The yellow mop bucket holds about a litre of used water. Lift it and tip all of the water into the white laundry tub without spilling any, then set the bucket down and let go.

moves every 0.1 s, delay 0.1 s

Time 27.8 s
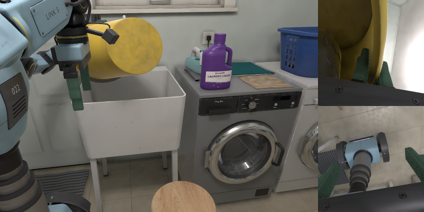C526 R454552366499600500517500401110e442519296 L435517514566486426495401515010e342567530

L521484475509500508500
L521486471510501509500
L520489469510502508500
L519493467510503508500
L517496465510505509500
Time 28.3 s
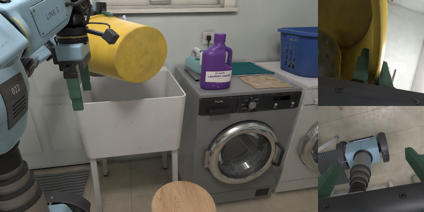C526 R454552365499600500517500401110e442519296 L446511500566514426514401493010e351549532

L515501463510507508500
L513505462511508507500
L512508461511509507500
L510510459510510507500
L509512457510512506500
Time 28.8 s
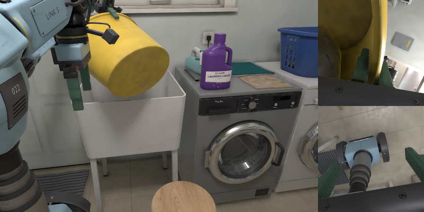C526 R454552366499600500517500401110e442519296 L455513480551543425528410467010e365530530

L508514456510512504500
L507516456510513504500
L505517456510513504500
L505518456510514503500
L506519456510514502500e541489476
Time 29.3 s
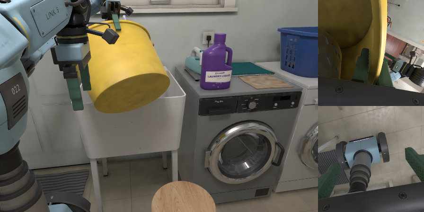C526 R454552366499600500517500401110e442519296 L460523455527562427526422443010e382519522

L506520457509514502500e542492474
L506521457509514502500e540491471
L506522458509515500500e541491467
L507524459509515500500e542500466
L509527461508515499500e541504465
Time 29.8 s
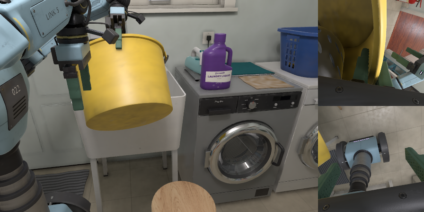C526 R454551365499600500517500401110e442519296 L464535431505576435509435425010e403514509

L510529464507515499500e537503463
L511530468507515498500e535506462
L512532471507515498500e533509461
L513535476506516497500e529511461
L514536480506516497500e526514462
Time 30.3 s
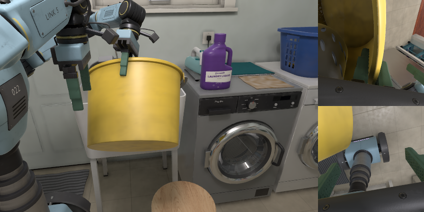C526 R454551365499600500517500401110e442519296 L471553411488584448483446417009e422518490

L515538486506515497500e524517463
L516540489506515496500e522518465
L516543493505516496500e519521467
L516544497505516495500e517522467
Re501496499 L517546502506515495500e514524469
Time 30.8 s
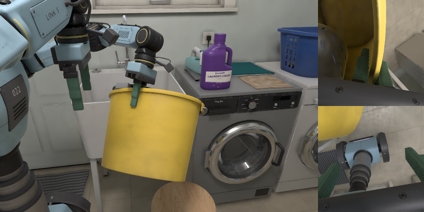C526 R454551365500600500517500401110e442519296 L479576403477589461454455423009e434530472

L518545505505515494500e512524469
Re502498499 L517544507504515494500e509525471
L516544509504514494500e507527471
Re501496499 L515534510504511495500e503521473
L511529510504509495500e502520478
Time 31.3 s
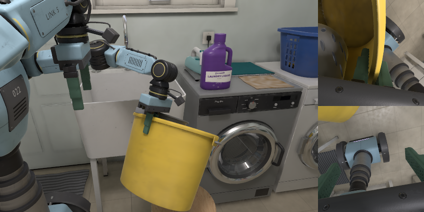C526 R454551366500600500517500401110e441520296 L489602405473593475430463439009e439545457

Re500496498 L508516506502506495500e501510484
L504511504501503496500
L503501503
hold
L501496500503500499500
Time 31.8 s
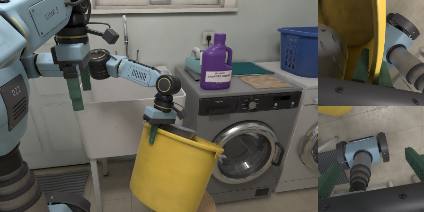C526 R454552365499600500517500401110e441519296 L492613408474595480422468446009e440551453

hold
L501497500503500498500
hold
hold
hold
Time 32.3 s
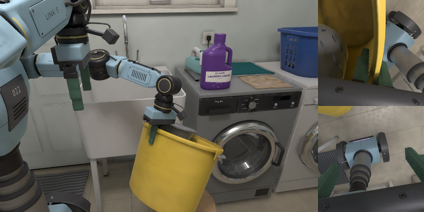C526 R454552366499600500517500401110e441519296 L492612408474595483423469445009e440551451

L501497500502500498500
hold
hold
hold
hold
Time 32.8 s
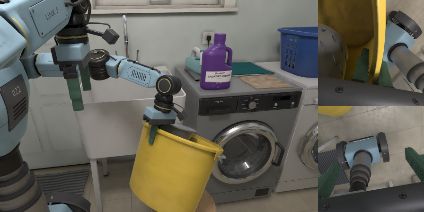C526 R454552365499600500517500401110e441519296 L492612408474595484423469445009e440551451

hold
hold
hold
hold
hold
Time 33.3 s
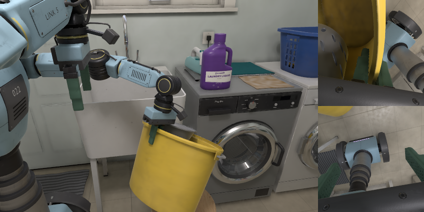C526 R454552365499600500517500401110e441519296 L492612408474595483423469445009e440551451

hold
hold
hold
hold
hold
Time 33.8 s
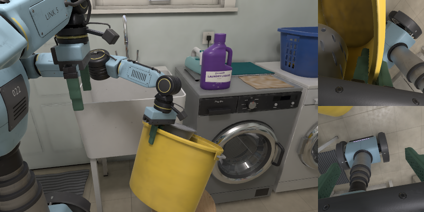C526 R454552365499600500517500401110e441519296 L492612408474595483423469445009e440551451

hold
hold
hold
hold
hold
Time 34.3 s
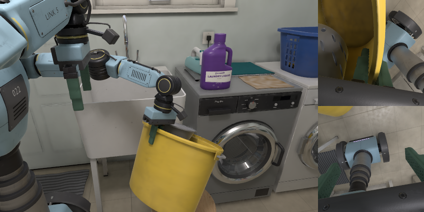C526 R454552365499600500517500401110e441519296 L492612408474595483423469445009e440551451

hold
hold
hold
hold
hold
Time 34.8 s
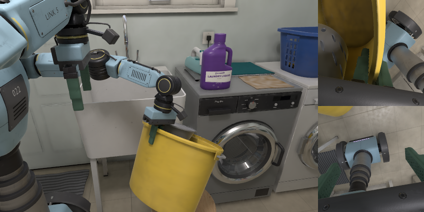C526 R454552365499600500517500401110e441519296 L492612408474595483423469445009e440551451

hold
hold
hold
hold
hold
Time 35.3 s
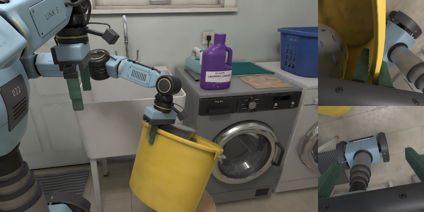C526 R454552365499600500517500401110e441519296 L492612408474595483423469445009e440551451

hold
hold
hold
hold
hold
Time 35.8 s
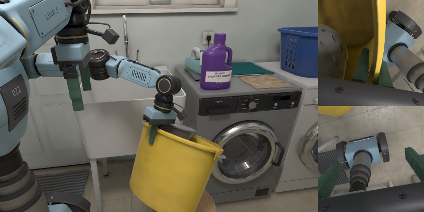C526 R454552365499600500517500401110e441519296 L492612408474595483423469445009e440551451

hold
hold
hold
hold
hold
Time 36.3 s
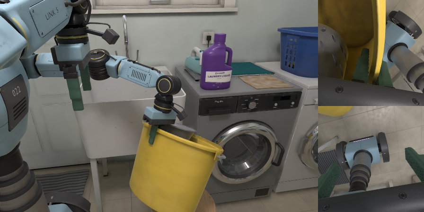C526 R454552365499600500517500401110e441519296 L492612408474595483423469445009e440551451

hold
hold
hold
hold
hold
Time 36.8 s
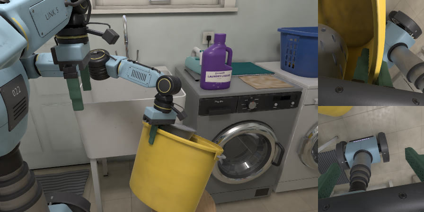C526 R454552365499600500517500401110e441519296 L492612408474595483423469445009e440551451

hold
hold
L501498500501501498500
L501500500502503498500
L500503501502507498500
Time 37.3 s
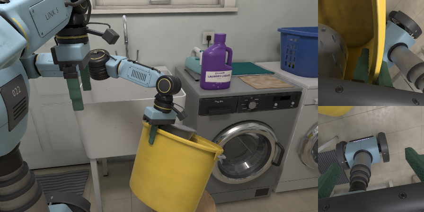C526 R454552365499600500517500401110e441519296 L492612408474595484422469445009e440551451

L500505502501510498500
L500507504501511498500
L501509506501513498500
L502509509502513497500
L503509511501512497500
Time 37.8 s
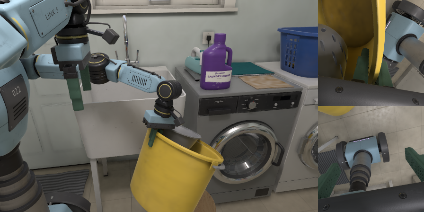C526 R454552365499600500517500401110e441519296 L492617410471595490413470462009e440555447

L504509513501511497500
L504508513501510498500
L504508513501509497500
L504508512500508497500
L505507512500506497500
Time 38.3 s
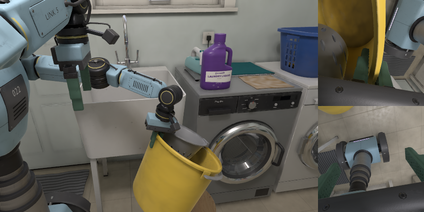C526 R454552365499600500517500401110e441519296 L492623416471596496406471481009e440558447

L505506510500505497500
L505508509500505498500
L504509509500505498500
L501509506501503496500
L496508502501501494500e501492521
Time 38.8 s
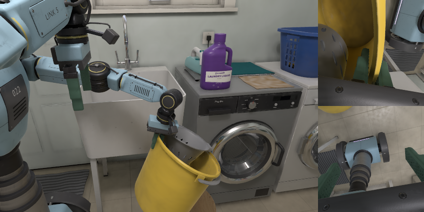C526 R454552365499600500517500401110e441519296 L493629422471596499405471492009e439562447

Re501500500 L488506497502501492500e502486531
Re501503502 L482507494502502491500e501483534
Re500503501 L481509493503502491500e500486524
Re500500500 L487512489504502490500e500491506
Re500500500 L494516486506503488500e501496493
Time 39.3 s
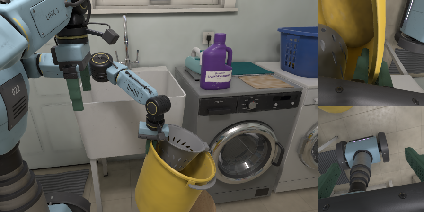C526 R454552365499600500517500401110e442519296 L487634421484599505401484494009e440556461

L499519484507503487500e502500485
L502522486507502487500e501504482
L503523490505501488500e501506483
L502521494503501489500e501509489
L501519498502501491500e500512497
